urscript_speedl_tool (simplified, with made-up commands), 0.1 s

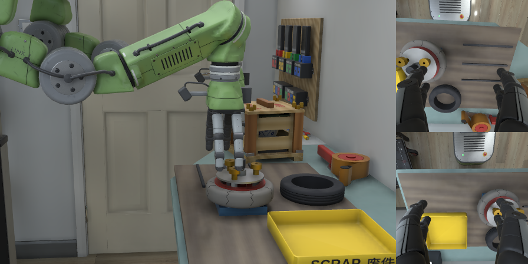R 53 259 954, 0 100 0, -11 0 99, 126, tips 18 -74 147, 18 74 147, -18 74 147, -18 -74 147. L 82 259 1238, 0 100 1, -11 -1 99, 126, tips 18 74 147, 18 -74 147, -18 -74 147, -18 74 147. Base. Camera 442, 0 22 98, 100 -1 0

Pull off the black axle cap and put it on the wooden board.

right: speedl(in_tool([-0.005, 0.012, 0.000, 0.00, 0.00, 0.00]), a=5)
right: rq_move(0)
right: set_thumb([0.000, 0.000, 0.000])
right: set_index([0.000, 0.000, 0.000])
right: set_middle([0.000, 0.000, 0.000])
right: set_ring([0.000, 0.000, 0.000])
left: speedl(in_tool([-0.005, 0.012, 0.004, 0.00, 0.00, 0.00]), a=5)
left: rq_move(0)
left: set_thumb([0.000, 0.000, 0.000])
left: set_index([0.000, 0.000, 0.000])
left: set_middle([0.000, 0.000, 0.000])
left: set_ring([0.000, 0.000, 0.000])
set_base([0.001, 0.003, 0.00])
